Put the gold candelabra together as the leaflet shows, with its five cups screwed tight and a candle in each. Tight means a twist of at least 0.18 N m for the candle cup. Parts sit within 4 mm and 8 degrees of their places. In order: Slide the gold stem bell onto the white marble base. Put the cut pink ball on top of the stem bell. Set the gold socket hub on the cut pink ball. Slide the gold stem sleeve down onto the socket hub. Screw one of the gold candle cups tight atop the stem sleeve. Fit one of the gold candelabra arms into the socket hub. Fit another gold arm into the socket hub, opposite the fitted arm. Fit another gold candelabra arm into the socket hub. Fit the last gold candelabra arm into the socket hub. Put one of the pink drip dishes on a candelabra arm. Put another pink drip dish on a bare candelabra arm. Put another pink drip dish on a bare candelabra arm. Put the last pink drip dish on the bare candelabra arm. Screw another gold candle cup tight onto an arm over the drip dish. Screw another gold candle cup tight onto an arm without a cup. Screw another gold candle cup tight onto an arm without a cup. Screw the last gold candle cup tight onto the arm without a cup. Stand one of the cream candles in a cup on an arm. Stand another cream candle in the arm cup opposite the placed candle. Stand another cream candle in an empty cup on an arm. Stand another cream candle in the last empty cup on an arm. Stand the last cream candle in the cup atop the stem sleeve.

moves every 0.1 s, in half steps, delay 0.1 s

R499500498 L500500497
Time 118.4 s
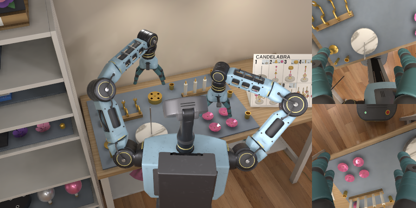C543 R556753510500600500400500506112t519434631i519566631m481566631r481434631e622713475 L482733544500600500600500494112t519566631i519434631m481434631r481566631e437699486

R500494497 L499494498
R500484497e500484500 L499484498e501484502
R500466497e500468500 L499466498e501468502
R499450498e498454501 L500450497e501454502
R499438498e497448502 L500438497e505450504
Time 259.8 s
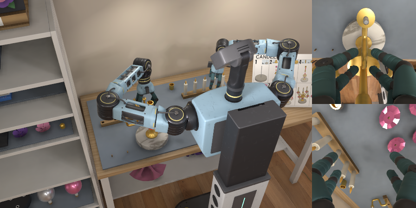C543 R568776592490600501488500401088t519448631i519552632m481551631r481448632e646714569 L478772542508597476595500531023t518520631i519481631m481481631r481519631e442719486

L476458558
L464476585499500498500e526482568
L456492604e537484585
L451506608e543490590
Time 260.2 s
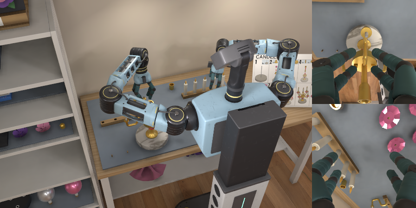C543 R568776592490600501488500401088t519448631i519552632m481551631r481448632e646714569 L474763552508597476595500531026t518521631i519479631m481479631r481521631e445716493

L457520598498500501500
L465552579
L473586561
L482610539501502502500
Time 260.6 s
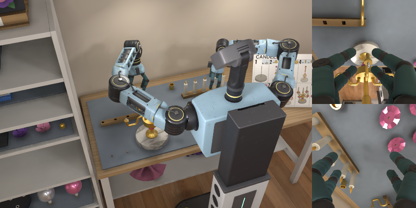C543 R568776592490600501488500401088t519448631i519552632m481551631r481448632e646715569 L466767570510596474595499531026t518521631i519479631m481479631r481521631e452715508

L488614524
L494596509501502502500
L498570501
L502540499
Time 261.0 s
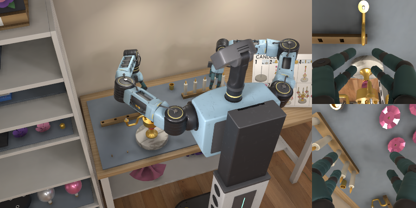C543 R568776592490600501488500401088t519448631i519552632m481551631r481448632e646715569 L463786576509596473595499531026t518521631i519479631m481479631r481521631e456723515

hold
hold
L500498497500500500500
hold
L500498497
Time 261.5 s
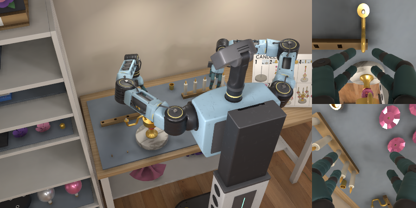C543 R568776592490600501488500401088t519448631i519552632m481551631r481448632e646715569 L463791576509596473595500530026t518521631i519479631m481479631r481521631e456726515

L500502497
L501518494
L500536493
L501558492
L501570492
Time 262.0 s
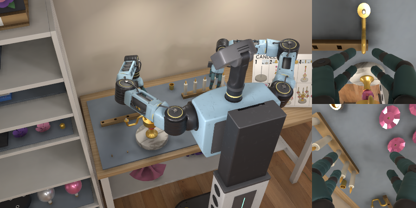C543 R568776592490600501488500401088t519448631i519552632m481551631r481448632e646715569 L463794576509596473595500530026t518521631i519479631m481479631r481521631e456727515

L502566493
L501552494
L502530496
hold
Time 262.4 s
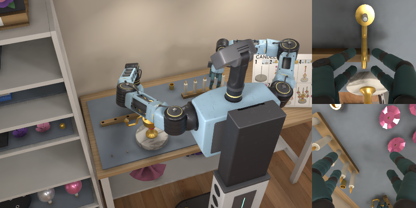C543 R568776592490600501488500401088t519448631i519552632m481551631r481448632e646715569 L463805575509596473595500530026t518521631i519479631m481479631r481521631e457732516

hold
hold
Lt500495500i500504500m500505500r500495500
hold
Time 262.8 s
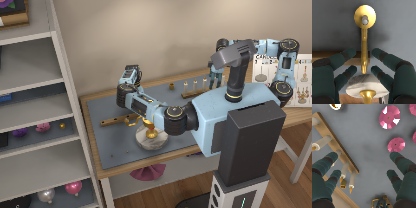C543 R568776592490600501488500401088t519448631i519552632m481551631r481448632e646715569 L463807575509596473595500530026t518521631i519479631m481479631r481521631e457733516

Lt500495500i500504500m500505500
Lt500495500i500504500m500505500r500495500
Lt500495500i500504500m500505500r500495500
Lt500495500i500504500m500505500
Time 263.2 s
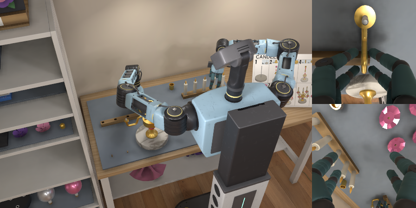C543 R568776592490600501488500401088t519448631i519552632m481551631r481448632e646715569 L463807575509596473595500530014t518514631i519484631m481485631r481515631e457733516

Lt500495500i500504500m500505500r500495500
Lt501500500i500504500m500501500r500495500
Lt500498499i500501499m500502499r500499499
Lt500493497i500510496m500511495r500491496
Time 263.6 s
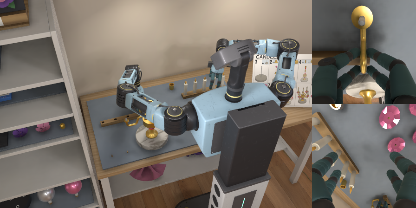C543 R568776592490600501488500401088t519448631i519552632m481551631r481448632e646715569 L463807575509596473595500530009t519512632i519487631m481487632r481512632e457733516

Lt500486494i500518492m500520490r500482491
Lt500484492i500523488m500525487r500477488
L502496499
L502480499m500523488
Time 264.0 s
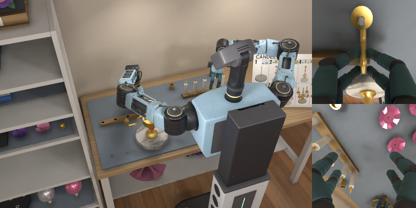C543 R568776592490600501488500401088t519448631i519552632m481551631r481448632e646715569 L463807575509596473595500530005t518509631i519488630m481489631r481511631e457733516

L500460500500498500500
L500436500500492500500
L499422498500478500500
Re498502501 L496418495501450502500e484462482
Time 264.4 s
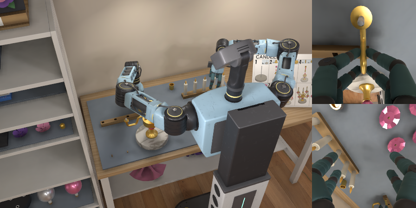C543 R568776592490600501488500401088t519448631i519552632m481551631r481448632e646715569 L463799575510596473594500533005t518509630i519488630m481489631r481511631e456730515

L496418491501422502500
L494422489500404500500
L495426486500396500500
L496430488500394500500
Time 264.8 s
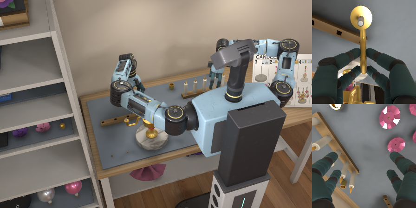C543 R568776592490600501488500401088t519448631i519552632m481551631r481448632e646715569 L462785574520596481569500573005t518509630i519488630m481489631r481511631e452724509

L498430487500392500500
L498430487500392500500
L498430487500392500500
L498430487500392500500e482476446
